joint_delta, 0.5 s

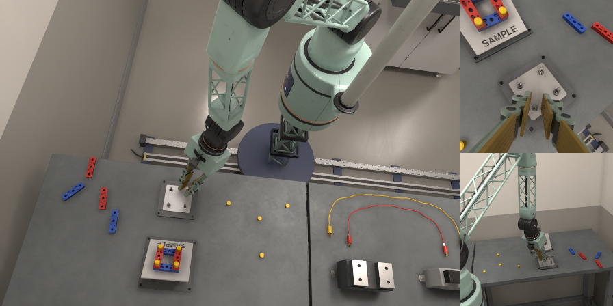R joints -48 51 133 0 -29 0, 496 509 67, 29 31 -91, 74 -67 0, 21. Torso joints 347. Base. Camera 443 903 1226, -7 -43 -90, -99 -8 12

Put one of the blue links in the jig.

R492488448622525493553 B500500500
